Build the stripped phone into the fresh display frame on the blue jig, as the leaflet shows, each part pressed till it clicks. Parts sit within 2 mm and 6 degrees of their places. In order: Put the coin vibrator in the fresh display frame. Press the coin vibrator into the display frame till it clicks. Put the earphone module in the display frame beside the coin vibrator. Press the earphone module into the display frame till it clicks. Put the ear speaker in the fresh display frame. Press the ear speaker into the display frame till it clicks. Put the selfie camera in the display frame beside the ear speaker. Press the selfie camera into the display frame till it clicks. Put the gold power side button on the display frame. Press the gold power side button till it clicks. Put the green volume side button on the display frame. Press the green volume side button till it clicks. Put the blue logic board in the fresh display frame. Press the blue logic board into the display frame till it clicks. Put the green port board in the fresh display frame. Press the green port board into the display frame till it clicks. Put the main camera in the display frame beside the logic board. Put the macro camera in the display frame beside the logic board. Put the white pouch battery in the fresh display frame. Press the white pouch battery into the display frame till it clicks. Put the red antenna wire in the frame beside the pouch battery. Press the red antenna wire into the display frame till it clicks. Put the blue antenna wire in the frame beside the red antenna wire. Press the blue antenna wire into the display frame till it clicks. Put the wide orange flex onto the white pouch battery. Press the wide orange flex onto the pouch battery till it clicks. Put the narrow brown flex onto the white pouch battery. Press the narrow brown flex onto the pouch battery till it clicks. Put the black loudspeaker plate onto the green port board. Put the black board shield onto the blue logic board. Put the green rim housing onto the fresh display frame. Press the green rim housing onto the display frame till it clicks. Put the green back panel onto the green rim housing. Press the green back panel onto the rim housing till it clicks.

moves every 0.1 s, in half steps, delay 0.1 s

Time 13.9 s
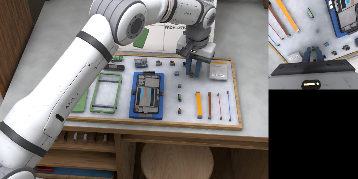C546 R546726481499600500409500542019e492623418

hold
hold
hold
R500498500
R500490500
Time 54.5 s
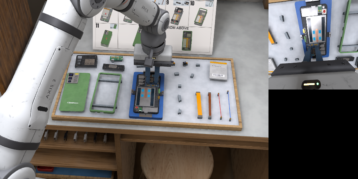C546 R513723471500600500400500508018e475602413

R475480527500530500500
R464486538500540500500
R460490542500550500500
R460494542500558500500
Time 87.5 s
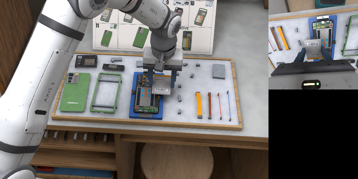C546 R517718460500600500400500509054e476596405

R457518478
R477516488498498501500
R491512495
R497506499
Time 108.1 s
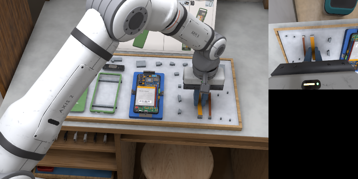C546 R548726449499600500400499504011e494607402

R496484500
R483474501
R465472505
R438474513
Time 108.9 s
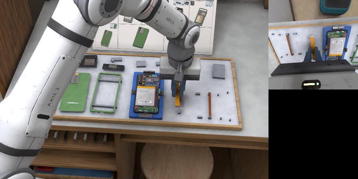C546 R528719452500600500400500505011e483598401

R414506514499502503500
R429510512500502500500
R446512511500502500500
R468512506
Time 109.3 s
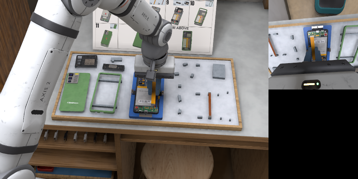C546 R512720455500600499400500506011e474594403

R484512503
hold
R498502501
hold
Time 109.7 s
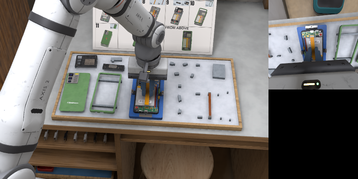C546 R509722456500600499400500507011e472594405

hold
R502504499
R500508500
R500508500
R500506500500500500510
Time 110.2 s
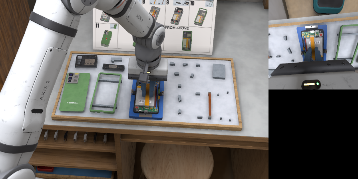C546 R509723456500600499400500507011e473595405

R500504500500500500505
hold
hold
R499498498
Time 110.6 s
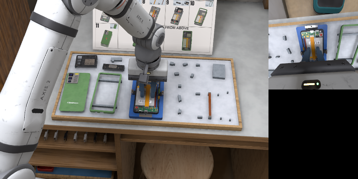C546 R509724456500600499400500507021e473595406

R499494498
R499492498
R500494500
hold
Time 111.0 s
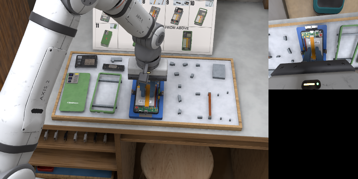C546 R509723456500600499400500507016e473595405

R500498500502500499484
hold
hold
hold
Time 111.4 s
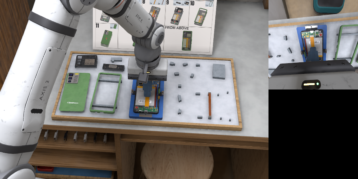C546 R509723456500600500400500507000e472594405

R500502500
R500508500
R500512500
R500510500
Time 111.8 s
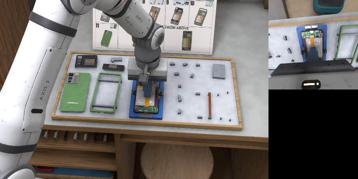C546 R509724456500600500400500507000e473595405

hold
hold
R500496500
R502486499498500501517
R516476497
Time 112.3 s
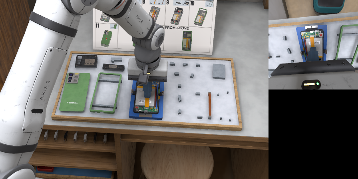C546 R509724456500600500400500507000e473595405

R537474494
R563478489
R581486485500502500500
R592490485
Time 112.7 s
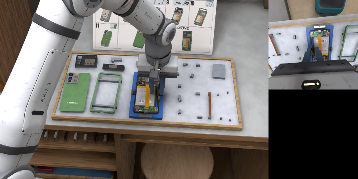C546 R518719454499600499400500507017e475594403

R596496485500502500500
R596500485500502500500
R594504484500504500500
R589508484
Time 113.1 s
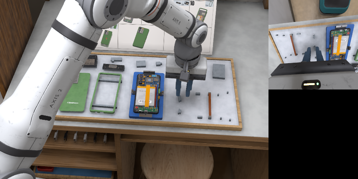C546 R537718451499600499400499509017e485599401

R583512485501502497500
R568516489
R549516491
R529516496500502500500
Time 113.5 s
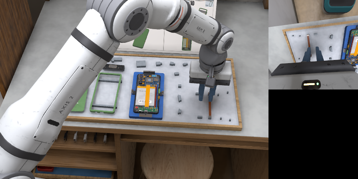C546 R553721449499600500401499510017e494606401

R514512498
R504506500
hold
hold
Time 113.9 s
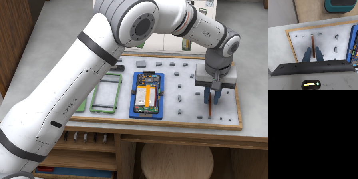C546 R556723448499600500401499511017e497609401

R500508500
R500516500
R500516500
R500510500
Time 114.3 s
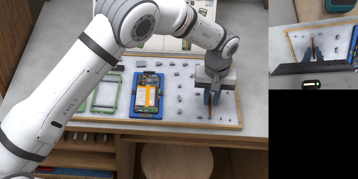C546 R556725448499600500401499511017e497610401

hold
hold
R500500500500500500483
hold
hold
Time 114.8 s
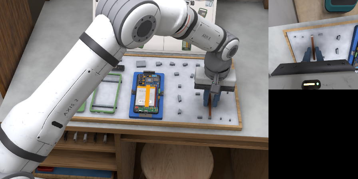C546 R556726448499600500401499511017e498611402

hold
hold
hold
R499498498
R499492498
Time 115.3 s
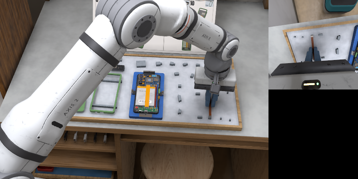C546 R556726448499600500401499511006e498611402

R497484499
R482474504
R459470507
R429472512500498500500
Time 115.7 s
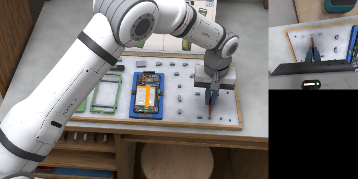C546 R555723448499600500401499511006e496609401

R406480516
R394488517500498500500
R392494518498498501500
R396500518498496501500
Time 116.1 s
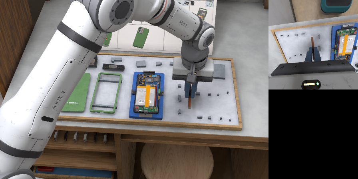C546 R537719451500600500400500510006e486600401

R404506517
R421512514501498502500
R439514510
R463514506
